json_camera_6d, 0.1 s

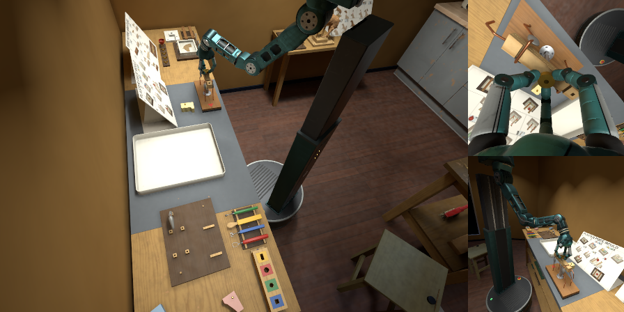R -165 -502 1397, -7 57 82, 48 74 -48, 24, tips 0 -20 152, 18 10 152, -17 10 152. Base. Camera 1863, 6 -57 -82
{"arm": {"position": [-0.165, -0.502, 1.397], "rotation": [0.877, -0.356, 0.323, 0.476, 0.738, -0.478], "gripper": 0.024, "thumb": [0.000, -0.020, 0.152], "index": [0.018, 0.010, 0.152], "middle": [-0.017, 0.010, 0.152]}, "base": [0.000, 0.000, 0.000]}

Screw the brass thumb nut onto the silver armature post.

{"arm": {"position": [-0.165, -0.502, 1.397], "rotation": [0.877, -0.355, 0.324, 0.476, 0.739, -0.478], "gripper": 0.009, "thumb": [0.000, -0.013, 0.149], "index": [0.007, 0.005, 0.147], "middle": [-0.007, 0.005, 0.147]}, "base": [0.000, 0.000, 0.000]}
